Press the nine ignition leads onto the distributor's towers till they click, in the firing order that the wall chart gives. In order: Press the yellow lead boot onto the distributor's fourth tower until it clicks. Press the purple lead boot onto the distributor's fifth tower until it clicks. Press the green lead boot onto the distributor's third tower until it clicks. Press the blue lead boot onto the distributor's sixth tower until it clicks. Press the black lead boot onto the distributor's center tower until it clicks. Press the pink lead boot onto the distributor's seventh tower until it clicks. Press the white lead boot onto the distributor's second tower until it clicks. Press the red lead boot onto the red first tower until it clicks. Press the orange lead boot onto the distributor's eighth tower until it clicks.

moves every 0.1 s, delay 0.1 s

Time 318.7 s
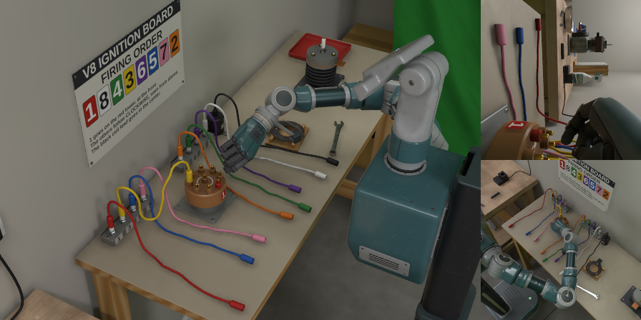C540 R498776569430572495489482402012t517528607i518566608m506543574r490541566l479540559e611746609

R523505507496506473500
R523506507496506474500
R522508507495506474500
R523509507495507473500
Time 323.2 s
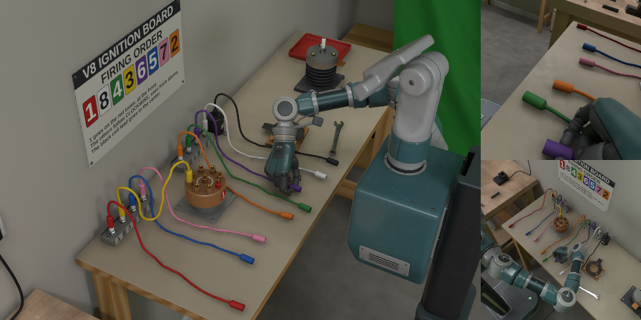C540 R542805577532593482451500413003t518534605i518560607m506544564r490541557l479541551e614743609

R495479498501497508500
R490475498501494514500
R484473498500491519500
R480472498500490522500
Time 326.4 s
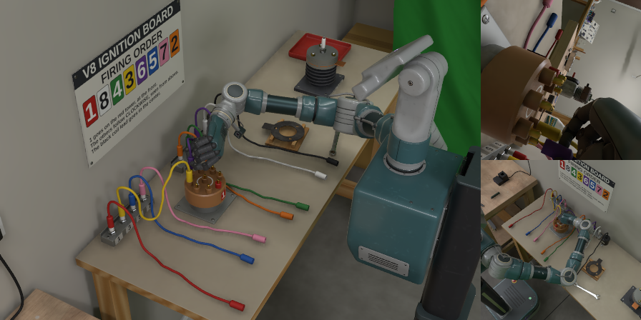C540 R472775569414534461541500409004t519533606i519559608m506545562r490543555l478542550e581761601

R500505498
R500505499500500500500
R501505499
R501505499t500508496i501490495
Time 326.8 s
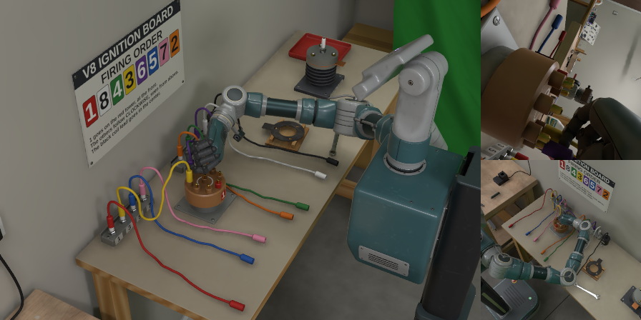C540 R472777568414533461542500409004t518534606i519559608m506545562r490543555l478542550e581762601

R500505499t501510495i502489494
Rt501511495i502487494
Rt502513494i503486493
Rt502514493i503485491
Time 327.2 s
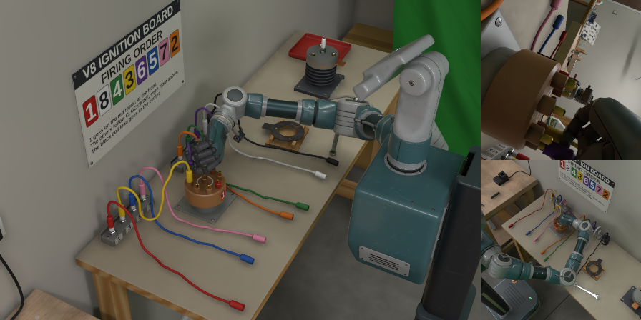C540 R472777568414533461542500409003t517534605i518559608m506545562r490543555l478542550e581762601

Rt503516492i504483490
R500506499499500499500t502516492
R500510499497500497500
R500513499495500497500
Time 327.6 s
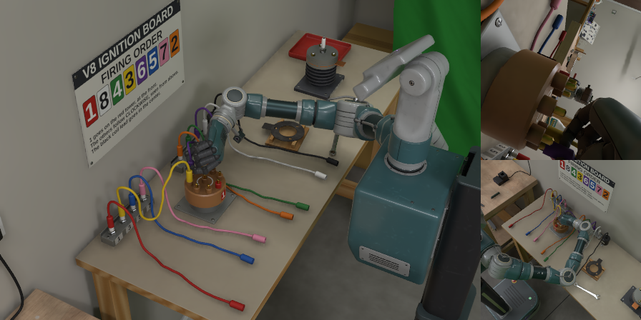C540 R472778568415533460542498409002t516534605i518558608m506545562r490543555l478542550e580762600

R500514500495500497500
R500516500495500497500
R500518500496500497500
R500517500495500496500e498512493
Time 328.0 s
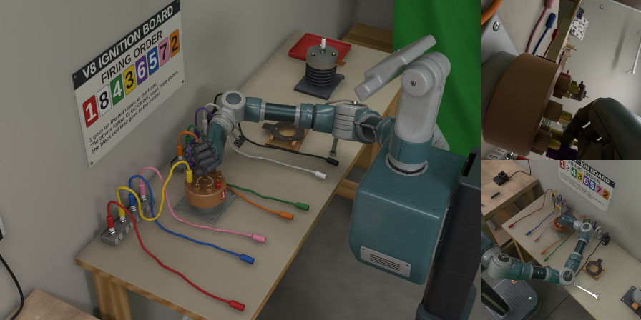C540 R472780569416533458541490410002t513535604i518559608m506545562r490543555l478542550e579764599

R500512499496500497500e498512493
R500507499503500500500
R501503498510500503500
R501502498509500503500
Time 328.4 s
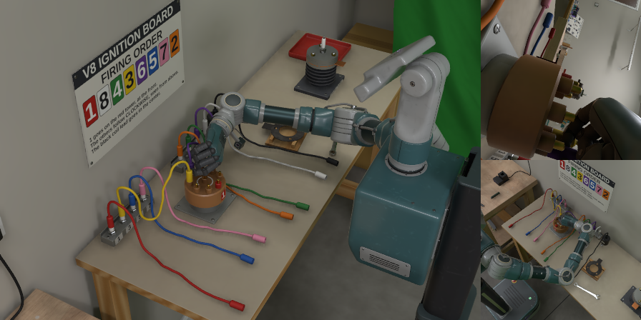C540 R472780569416534459541492409002t514535605i518559608m506545562r490543555l478542550e579766598

hold
hold
R501500499502500501500
R501497499504500502500
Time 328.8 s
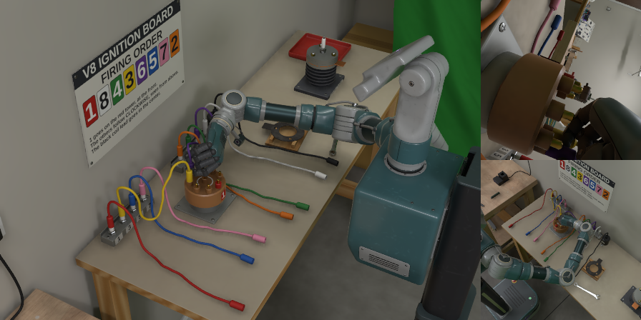C540 R472780569415534460541496409002t515535605i518559608m506545562r490543555l478542550e580765599

hold
Rt502514493i503484491
Rt502515492i503483490
Ri503483489
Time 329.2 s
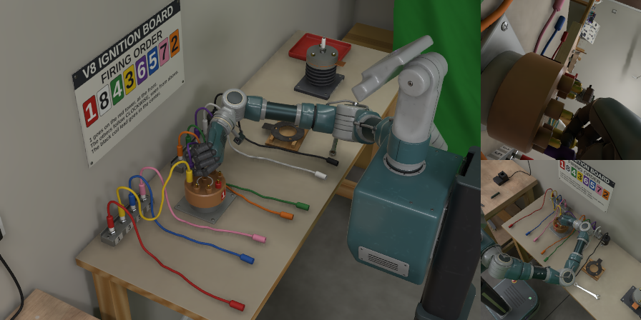C540 R472779569415534461541499409002t516535605i519559608m506545562r490543555l478542550e580765599

Rt502512494i502486492
Rt500504498i500495498
Rt500499500i501500500
Rt500499500i501501500
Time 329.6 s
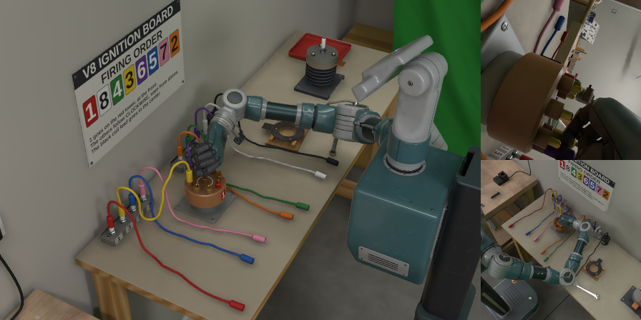C540 R472779569415534461541499409004t516534606i519560609m506545562r490543555l478542550e581765599

Rt500498500i500501500
Rt500497500i500501499
Rt500494500i500506499m500499502r500499502l500499501
Ri499506498m500499506r500497503l501497503
Rt501498500i499504499r500498506l500499504
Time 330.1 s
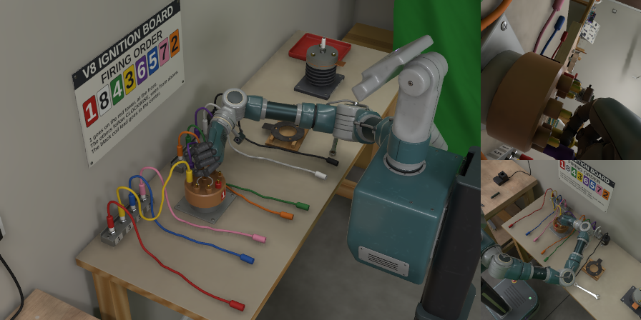C540 R472779569414534461541499409011t516529606i519565608m506544564r490542557l478541551e581765599

Ri499500500m500500506r500499504l500499503
Rm500500506l500499505
R502500499r500501504l501499504
R504499500m500500503l501500504
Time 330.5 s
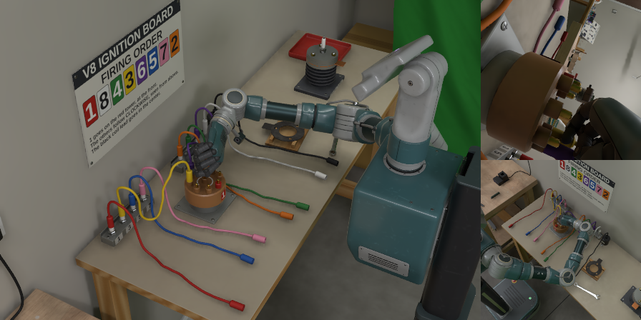C540 R472779569415534461541499409013t517528606i518566608m506544572r490540562l478539557e581765599

R508497501t500500501
R513494503r500500502
R520492504500501497500
R527491504499503493500r500499501
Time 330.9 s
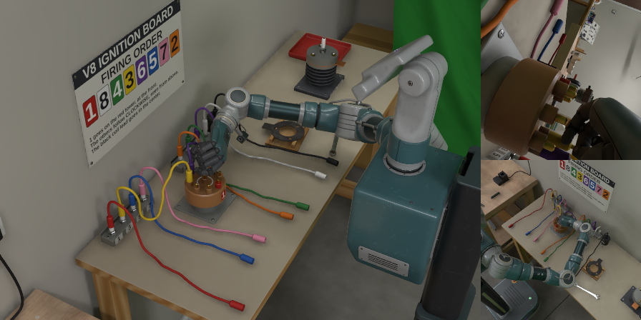C540 R475778570415534461541499409013t517528607i518566608m506544574r490541565l479539559e586764601

R532492502498507485500
R533494501498511479500e532478514
R531496499498513475500
R529498497498513475500
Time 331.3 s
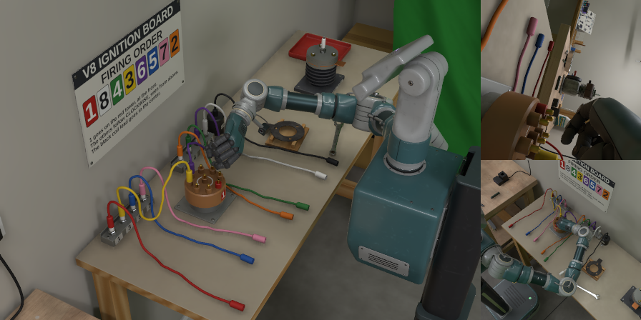C540 R489776572421553470529489405013t517528607i518566608m506544574r490540566l479539560e599756606

R527500496497512474500
R526501496497512474500
R526503495497513474500
R526504495498513475500
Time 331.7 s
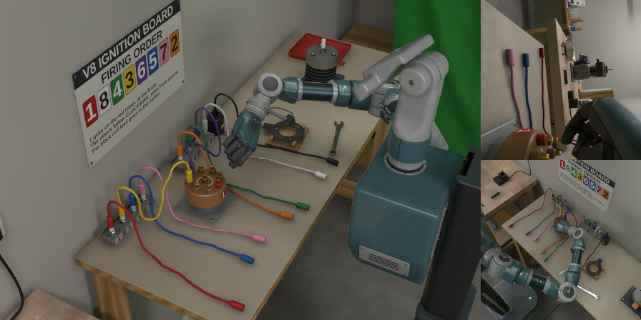C540 R500777571441578480505479402013t517528607i518566608m506544574r490540566l479539560e605748609

R526506495497512475500
R525507494497512474500
R525509494497513474500
R526510493498513474500e506490502
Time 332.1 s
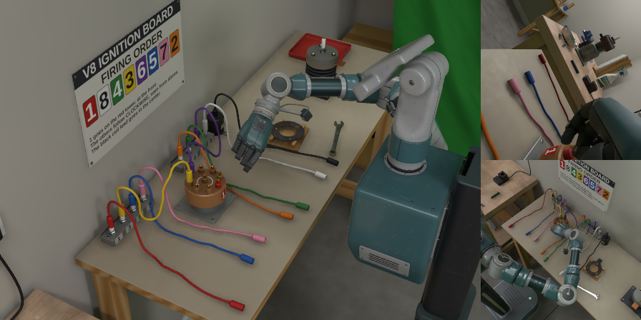C540 R512780569469594485479478405013t517528607i518566608m506544574r490540566l479539560e609744610

R527511493498513475500e507489502
R528513493498513475500
R529517493497512475500
R530520493497512475500
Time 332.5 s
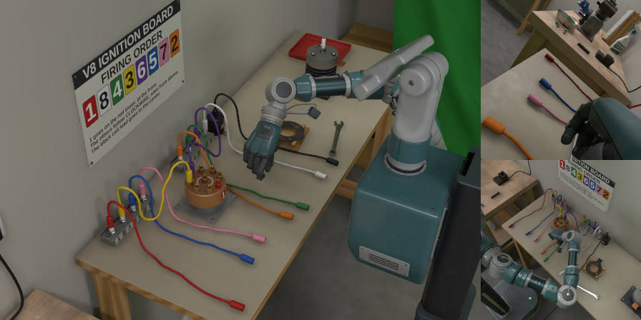C540 R525786567502599484455486412013t517528607i518566608m506544574r490540566l479539560e612741610

R531523492498511477500
R530524492498509481500
R526523493499506488500
R519519495
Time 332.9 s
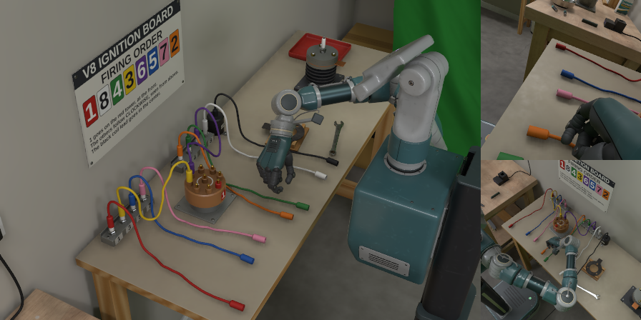C540 R538795564528593478441499419013t517528607i518566608m506544574r490540566l479539560e616741610

R511511497
R504503498500500500500
hold
hold
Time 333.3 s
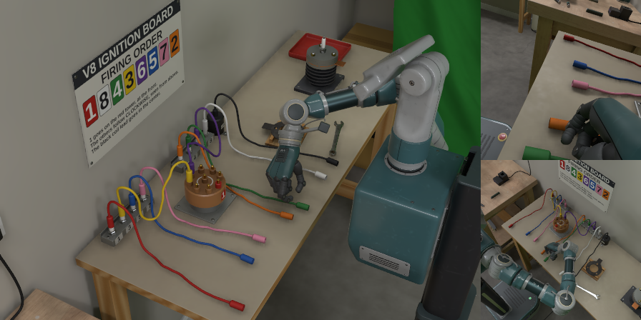C540 R542799563530593478440500420013t517528607i518566608m506544574r490540566l479539560e618741609

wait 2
R503503496500497500500
R506506494500493500500
R508508493500489500500
R507509493500488500500
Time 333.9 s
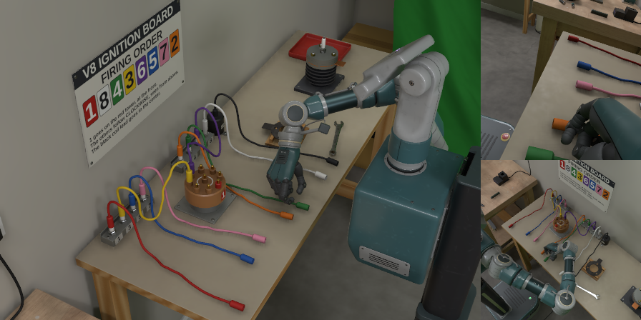C540 R544801562531593480445500416013t517528607i518566608m506544574r490540566l479539560e617742609

R507511493500489500500
R506512494500492500500
R504511496
R502509498500498500500
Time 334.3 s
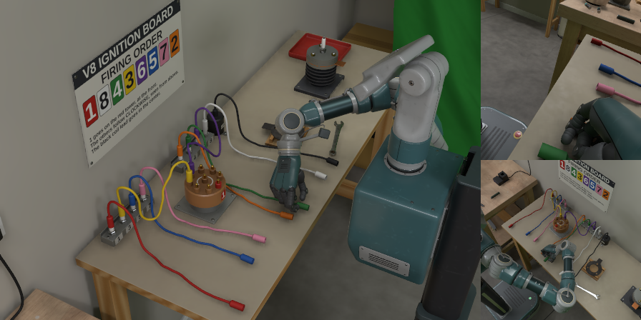C540 R546805560534593484457500410013t517528607i518566608m506544574r490540566l479539560e614745609

hold
hold
R500501498
hold
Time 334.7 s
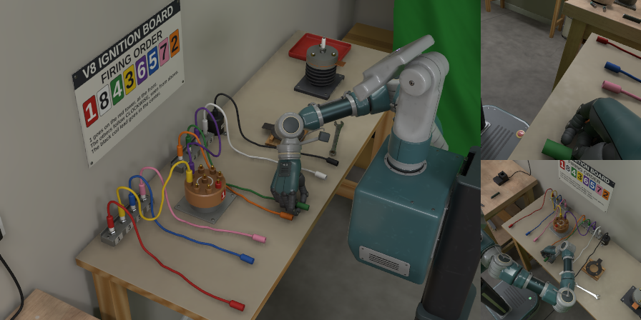C540 R546807560534593484458500409012t517528606i518566608m506544574r490540566l479539560e614746609

hold
R501500498t500503500i500497500
R501498498t500505500i500495500
Ri500495500
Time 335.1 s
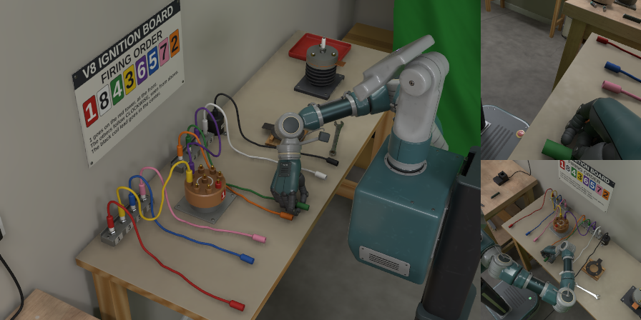C540 R546807560534593484458500409010t517529606i518565608m506544574r490540566l479539560e614746609

Ri501495500
R500499499t500502500i501495500
Rt500499499i500497499
Rt501506496i501493495m500500498r500501498l500500498
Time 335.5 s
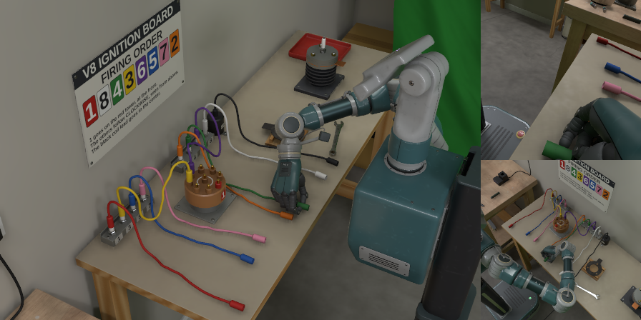C540 R546806560534593484458500409005t517532607i518560609m507544574r490540566l479539560e614745609

Rt502513493i503488492m500500497r500500497
Rt502515493i503487492m500500497r500500497l501500497
Rt502516493i502485492m500500497r500500497
Rm500500497r500500497l501501498
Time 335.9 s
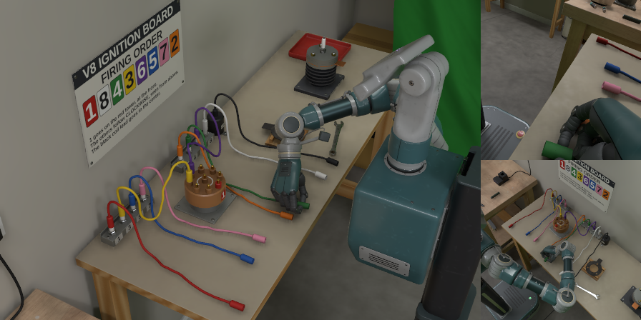C540 R546806560534593484458500409003t518534605i519558606m507544571r490540563l479539557e614745609

Rm500500497r500500497l500500498
Rt502516491m500500497r500500497l500500498
hold
Rm500500497r500501497l500501498
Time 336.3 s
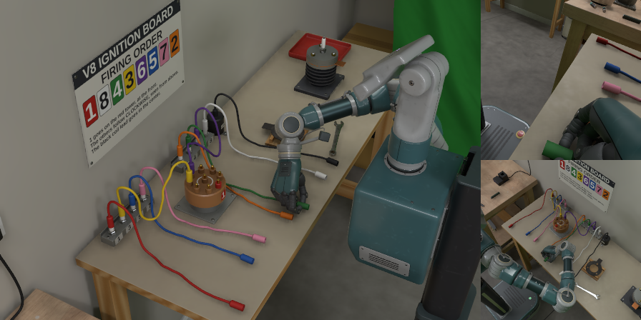C540 R546806560534593484458500409002t518534606i518558607m507544567r491540559l479539554e614745609

hold
R500499499
R499493499501500501500m500501498r499501499l500501499
R498485499501500503500
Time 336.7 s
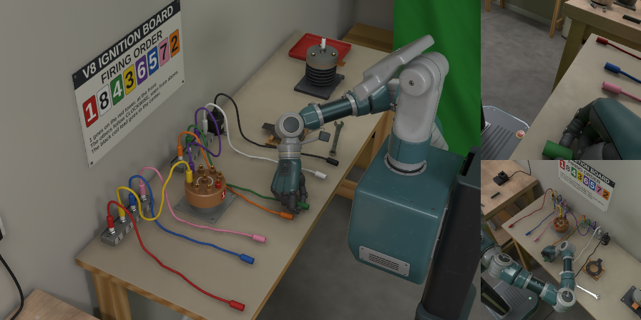C540 R546806560534593484458500409002t518534606i518558607m507544564r491541557l479540552e614745609

R494477498502498509500
R489472497503497515500r500501499l500501499
R483470497504495520500
R478471497504495524500
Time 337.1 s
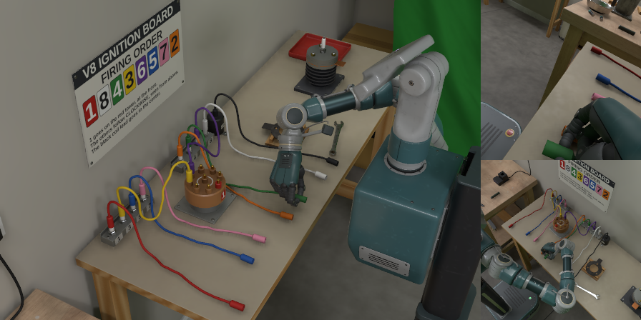C540 R542797560520597488461497408003t518534606i518558607m507545563r490542556l478542551e617741609

R474473497504494526500
R472476496505494527500e506491501
R471479496505494527500
R470481496505494527500
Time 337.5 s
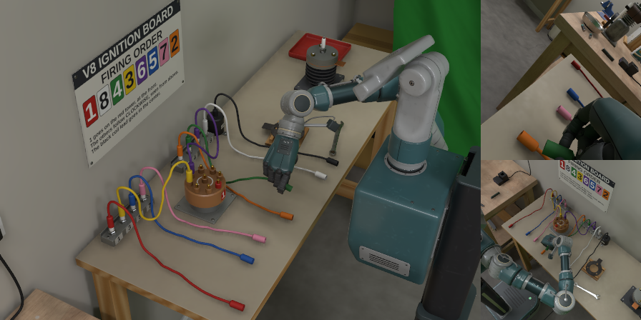C540 R530786559483598495472491405003t518534606i518558607m507545563r490542556l478542551e618738610

R469483496505494526500
R467484496505494526500
R466486496505495527500
R465487496504495527500
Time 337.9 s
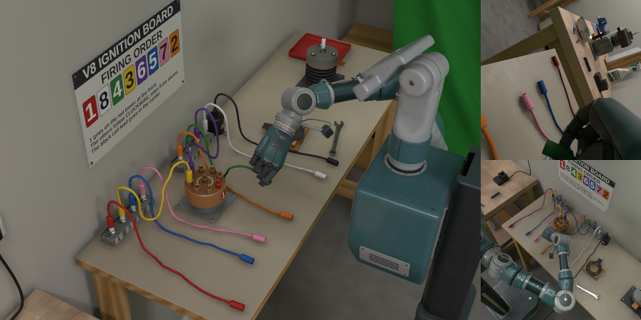C540 R515779559449586499484489402003t518534606i518558607m507545563r490542556l478542551e617741610

R464488496504494527500
R462490497505494526500
R459492496505495526500
R457494496505495525500e477526494
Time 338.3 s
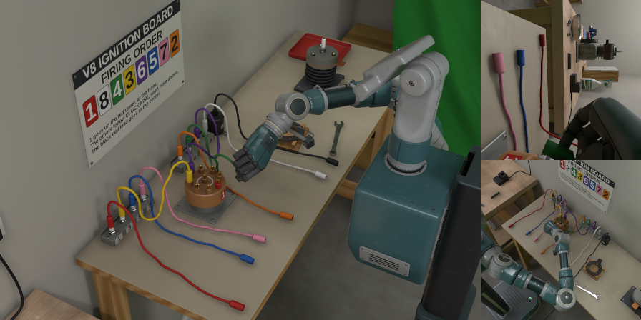C540 R498773558421561499495492400003t518534606i518558607m507545563r490542556l478542551e610748609

R458497496504495521500e474527492
R460499496503496516500e472526491
R467501496502498510500
R476502497
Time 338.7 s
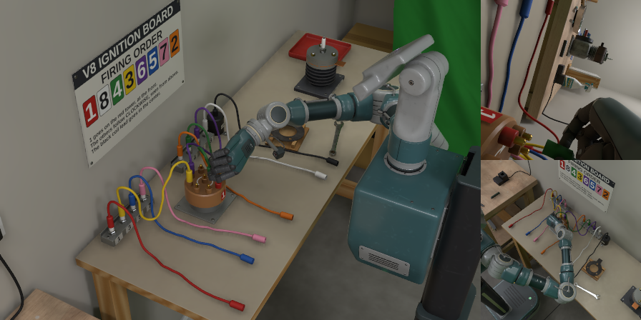C540 R480772557407538496503496400003t518534606i518558607m507545563r490542556l478542551e599758605

R488501498
hold
hold
R501499498
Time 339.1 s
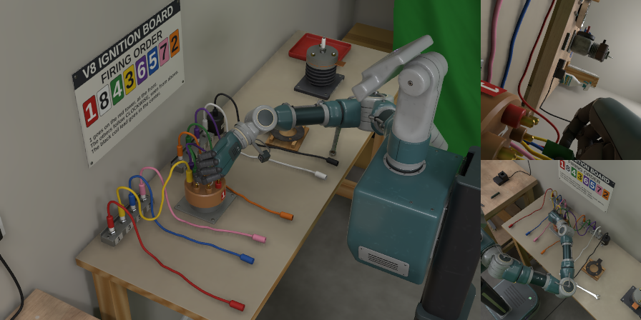C540 R476772557407536496503497400003t518534606i518558607m507545563r490542556l478542551e596759605

R500500498
R500504497502500501500
R501508497503500501500
R502509497
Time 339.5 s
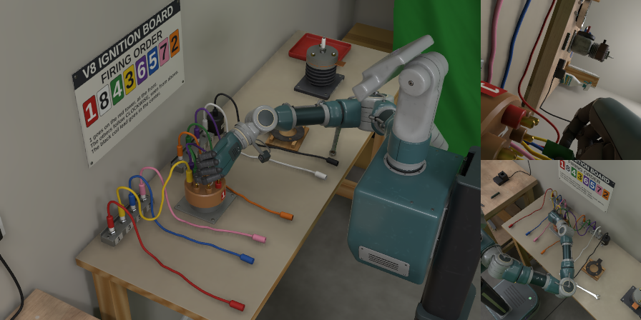C540 R476774556407535496503498400003t518534606i518558607m507545563r490542556l478542551e596760604

R501507498
R500506498
R500505498
R500506499498500500500
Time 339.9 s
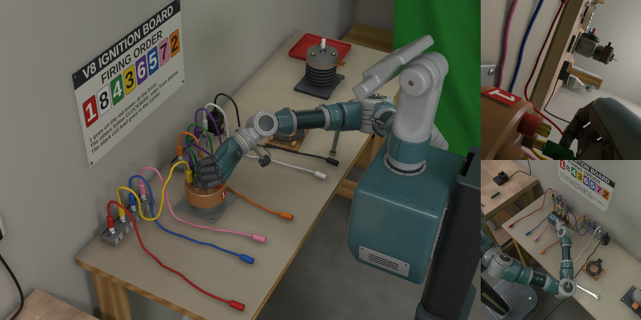C540 R476777556407535497503499400003t518534606i518558607m507545563r490542556l478542551e596761604

R501508499495500500500
R501510499494500500500
R501512500494500499500
R500514499495500499500
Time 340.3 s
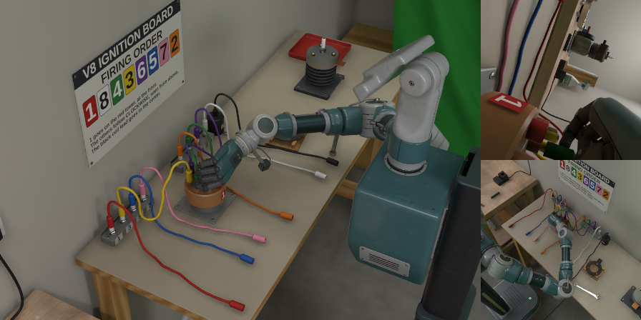C540 R476778556406534494503493400002t516534605i518558607m507545563r490542556l478542551e597765602

R500515499495500499500
R501515499494500498500
R501512499495500498500
R501505498503499499500e501495503
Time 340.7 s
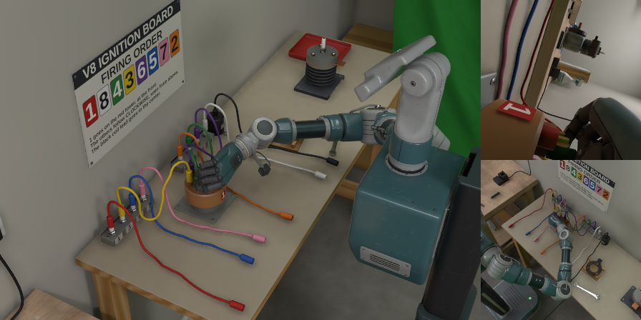C540 R476780556406534492503484401002t513535605i518559607m507545563r490542556l478542551e598769600

R501500498510499500500e499484509
R501500498510500500500
hold
hold
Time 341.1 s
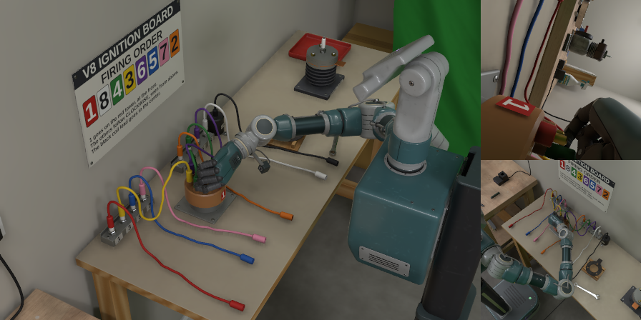C540 R476780556407535495503494400002t516534605i518559607m507545563r490542556l478542551e597763603

hold
R501499499502500500500
R501497498504500500500t503514492i503484491r500501500
R501497499
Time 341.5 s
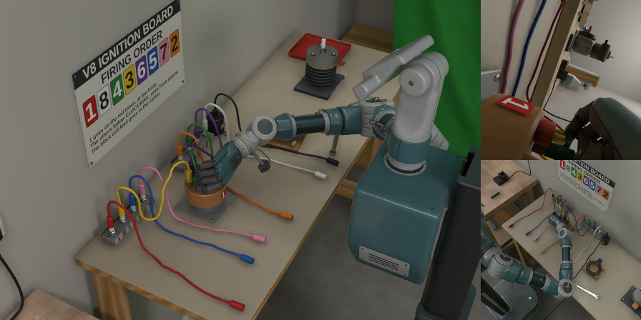C540 R476779556407536496503497400002t516534605i519558607m507545563r490543556l478542551e597762603

hold
hold
Rt501508496i501491496
R502499499t499500500i500499500
R503499499t500499500i500501500
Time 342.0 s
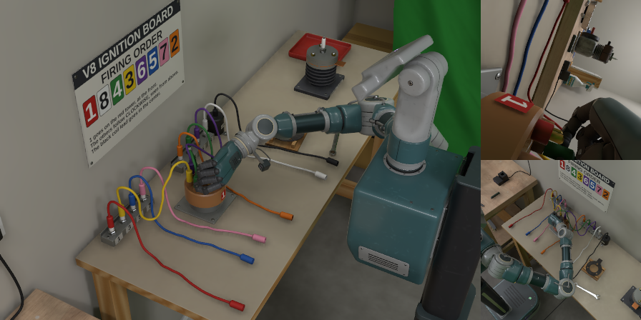C540 R476779556407535496503497400004t517534606i520559608m507545563r490543556l478542551e597762603

R504499498t500498499i500501499
R508497498t500498500i500501499
R513494497t500497500i500502499
R519492495499501496500t500496500i499505500m500499504r500498503l501498502
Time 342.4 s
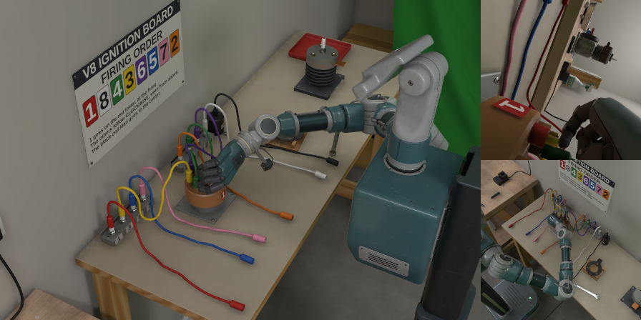C540 R479778556407535497503498400007t517531606i520561608m507545563r490543556l478542551e600761604

R522491491498502491500i498505500m500499506r500499503l500499503
R521491486496504484500m500500506r500498506l501498506
R518494483494506477500i499501500m500500506r500500504l500499504
R514497482494507474500m500500505r500500502
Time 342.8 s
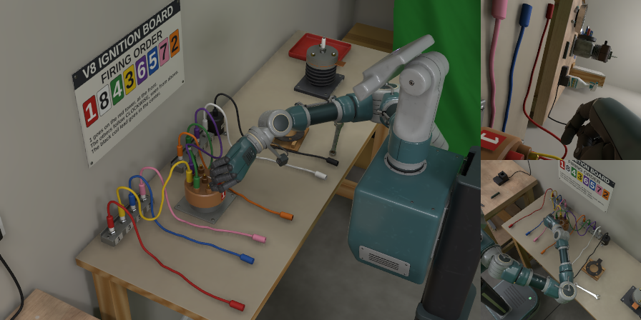C540 R488775552416554499496492400012t517528606i518566608m507544570r490541562l479540556e602751608

R512499482493508473500m500499504r500500502l500500502
R510501481493508473500
R509503481493508473500r500500502l500500502e475490500
R508504481493507473500r500500502e472492498
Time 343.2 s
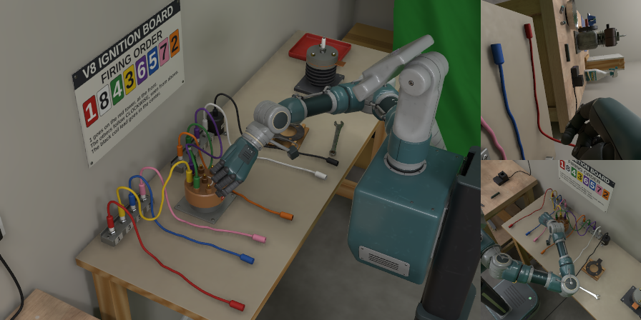C540 R493777545442581500481487403012t517528606i518566608m507543574r490541564l478540558e593746609

R507505481493507473500e472494497
R506507480493508473500r500499501l501499501
R506509479494508473500r500499501
R505512478494507473500
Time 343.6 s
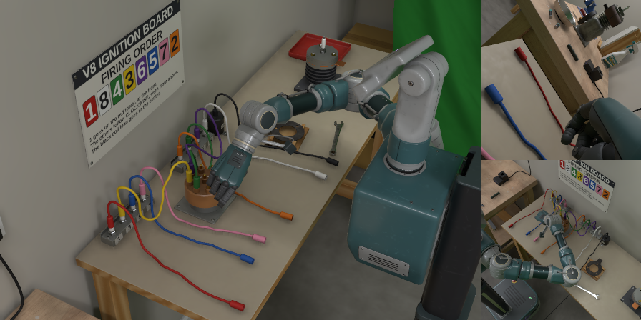C540 R497781537477597496466488407012t517528606i518566608m507543574r490540566l479539560e580745607

R505514478493507474500
R505517477493508474500
R506520476494508474500
R506524475495506476500
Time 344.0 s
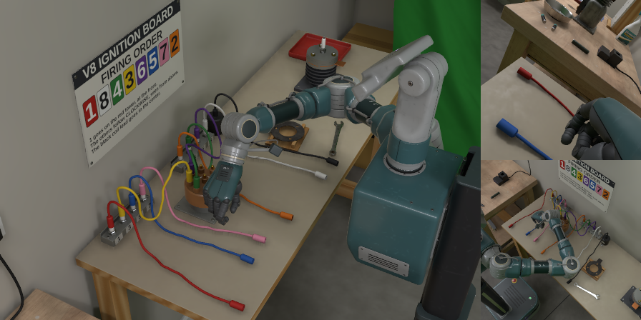C540 R500788528513598487453495412012t517528606i518566608m507543574r490540566l479539560e569748602

R506525476495505480500e482512487
R505524480497504487500e490511491
R505520484498502494500e495509494
R503512491e499506497
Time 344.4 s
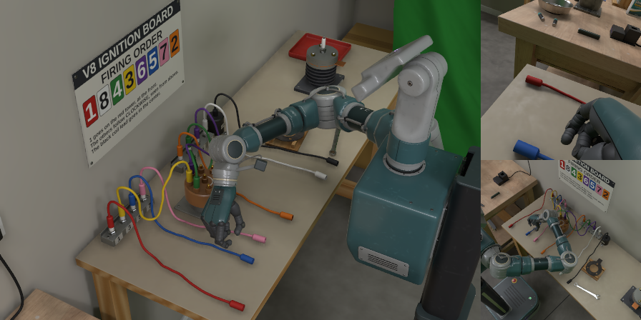C540 R503797519532593481448501415012t517528606i518566608m507543574r490540566l479539560e564752598

Re500503499
R500500498
hold
R501500498
R504503497
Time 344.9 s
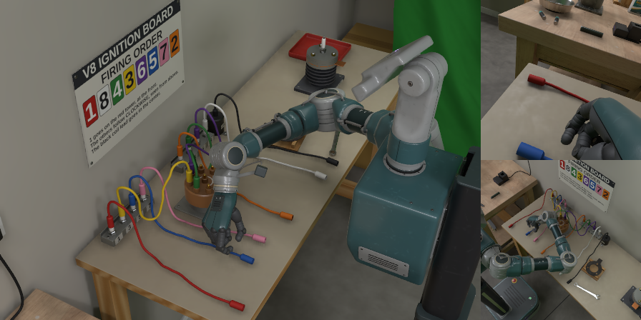C540 R503798518532593480448500415012t517528606i518566608m507543574r490540566l479539560e564753598

R509506494
R511509492
R512510492
R511512492500499501500
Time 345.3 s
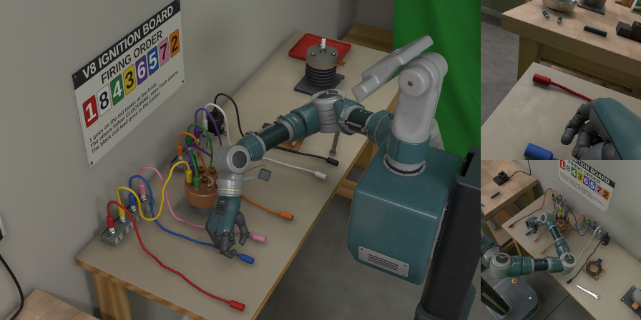C540 R506801516532593480448500415012t517528606i518566608m507543574r490540566l479539560e565755598

R509514493
R506513495
R503509497
R501505499
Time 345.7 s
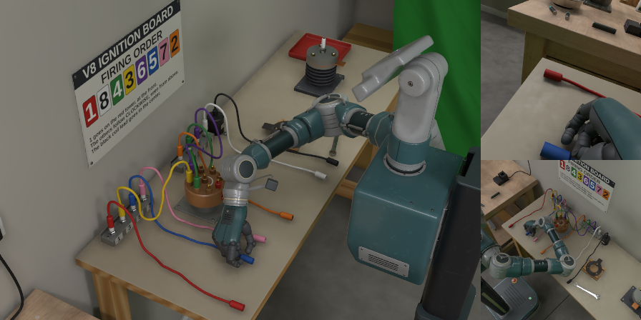C540 R510806514532593481449500414012t517528606i518566608m507543574r490540566l479539560e567757597

hold
Rt500500501
hold
Rt500502501i500497500
R501500499t500504500i500495500
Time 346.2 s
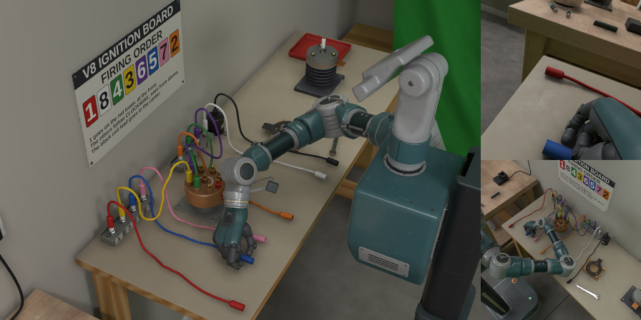C540 R510807514532593481448500414011t518528606i518565608m507543574r490540566l479539560e567757597

R501499498t500504500
Ri501495500
R500499498t500502500i501495500
R500499499t500499500i500499500
